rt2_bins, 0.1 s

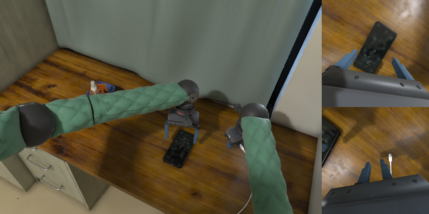R 962 -187 792, 11 14 -98, 78 -63 0, 28. L 897 7 789, -24 -7 -97, -29 96 0, 101. Camera 311 -197 1638, 60 30 -74, 46 -89 1

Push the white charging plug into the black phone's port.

0 134 121 122 128 128 122 190 126 127 127 127 126 116 12
